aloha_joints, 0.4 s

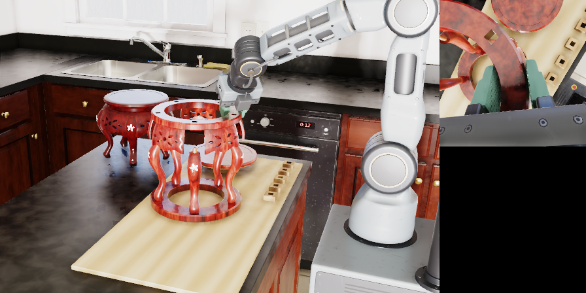R joints 0 -7 123 139 -48 76, 443 -89 1160, 35 -49 -80, -79 -61 2, 35. Torso joints 548. Base. Camera 56 1137 1519, 30 -89 -33, -94 -33 2
[-0.008, -0.119, 2.149, 2.423, -0.841, 1.332, 0.37, 0.548, 0.000, 0.000, 0.000]

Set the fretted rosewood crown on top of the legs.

[-0.002, -0.091, 2.209, 2.377, -0.761, 1.412, 0.00, 0.548, 0.000, 0.000, 0.000]
